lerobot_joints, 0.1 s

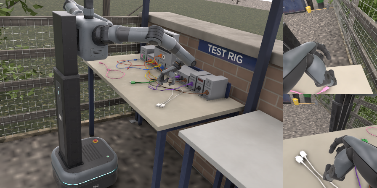R joints 81 80 -113 78 -58 96 57, 400 -418 931, -27 -38 -89, -71 70 -8, 20, tips 17 21 108, 26 72 109, 6 44 75, -13 40 66. L joints 98 111 -119 119 -87 102 44, 281 440 989, 5 47 -88, 97 19 16, 18, tips 17 -22 108, 26 -70 109, 6 -44 75, -13 -40 67. Torso joints 676. Base. Camera -629 -1621 1568, 52 75 -41, 83 -55 7
{"right_j1.pos": 81.2, "right_j2.pos": 79.9, "right_j3.pos": -112.7, "right_j4.pos": 77.5, "right_j5.pos": -57.7, "right_j6.pos": 96.1, "right_j7.pos": 56.5, "right_grip.pos": 21, "right_thumb_x.pos": 17.1, "right_thumb_y.pos": 21.3, "right_thumb_z.pos": 107.7, "right_index_x.pos": 26.2, "right_index_y.pos": 71.7, "right_index_z.pos": 109.0, "right_middle_x.pos": 5.6, "right_middle_y.pos": 43.9, "right_middle_z.pos": 74.6, "right_ring_x.pos": -13.1, "right_ring_y.pos": 40.1, "right_ring_z.pos": 66.5, "left_j1.pos": 97.5, "left_j2.pos": 110.5, "left_j3.pos": -118.7, "left_j4.pos": 119.2, "left_j5.pos": -86.8, "left_j6.pos": 101.6, "left_j7.pos": 43.9, "left_grip.pos": 19, "left_thumb_x.pos": 17.4, "left_thumb_y.pos": -22.4, "left_thumb_z.pos": 107.9, "left_index_x.pos": 26.1, "left_index_y.pos": -70.2, "left_index_z.pos": 109.2, "left_middle_x.pos": 5.6, "left_middle_y.pos": -43.7, "left_middle_z.pos": 74.9, "left_ring_x.pos": -13.1, "left_ring_y.pos": -39.8, "left_ring_z.pos": 66.6, "t1.pos": 676.2, "forward.pos": 0.0, "left.pos": 0.0, "turn_left.pos": 0.0}

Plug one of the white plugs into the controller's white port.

{"right_j1.pos": 77.5, "right_j2.pos": 85.9, "right_j3.pos": -112.9, "right_j4.pos": 77.8, "right_j5.pos": -52.5, "right_j6.pos": 93.1, "right_j7.pos": 61.1, "right_grip.pos": 21, "right_thumb_x.pos": 17.1, "right_thumb_y.pos": 21.3, "right_thumb_z.pos": 107.4, "right_index_x.pos": 26.6, "right_index_y.pos": 71.7, "right_index_z.pos": 109.0, "right_middle_x.pos": 5.6, "right_middle_y.pos": 44.2, "right_middle_z.pos": 74.3, "right_ring_x.pos": -13.5, "right_ring_y.pos": 40.1, "right_ring_z.pos": 65.7, "left_j1.pos": 97.5, "left_j2.pos": 110.5, "left_j3.pos": -118.7, "left_j4.pos": 119.2, "left_j5.pos": -86.8, "left_j6.pos": 101.6, "left_j7.pos": 43.9, "left_grip.pos": 19, "left_thumb_x.pos": 17.6, "left_thumb_y.pos": -22.0, "left_thumb_z.pos": 107.8, "left_index_x.pos": 26.6, "left_index_y.pos": -70.2, "left_index_z.pos": 109.1, "left_middle_x.pos": 5.6, "left_middle_y.pos": -43.3, "left_middle_z.pos": 74.7, "left_ring_x.pos": -13.3, "left_ring_y.pos": -39.7, "left_ring_z.pos": 66.3, "t1.pos": 676.3, "forward.pos": 0.0, "left.pos": 0.0, "turn_left.pos": 0.0}
